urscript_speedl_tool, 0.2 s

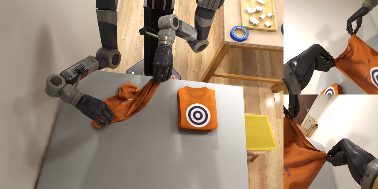R -136 805 244, 49 84 -25, 74 -55 -38, 0, tips 15 36 125, 21 52 126, 3 51 126, -12 48 122, -28 49 109. L 53 794 402, -9 82 -56, 13 57 81, 0, tips 14 -38 124, 21 -50 126, 5 -48 125, -13 -47 121, -28 -49 109. Base. Camera 1890, -1 92 39, 100 1 0

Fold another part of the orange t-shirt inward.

speedl(in_tool([-0.010, -0.016, -0.043, -0.04, -0.08, 0.11]), a=5) # right
rq_move(254) # right
set_thumb([0.000, 0.000, 0.000]) # right
set_index([0.000, 0.000, 0.000]) # right
set_middle([0.000, 0.000, 0.000]) # right
set_ring([0.000, 0.000, 0.000]) # right
set_little([0.000, 0.000, 0.000]) # right
speedl(in_tool([0.005, -0.029, -0.010, 0.04, 0.08, 0.10]), a=5) # left
rq_move(255) # left
set_thumb([0.000, 0.000, 0.000]) # left
set_index([0.000, 0.000, 0.000]) # left
set_middle([0.000, 0.000, 0.000]) # left
set_ring([0.000, 0.000, 0.000]) # left
set_little([0.000, 0.000, 0.000]) # left
set_base([0.000, 0.000, 0.00])
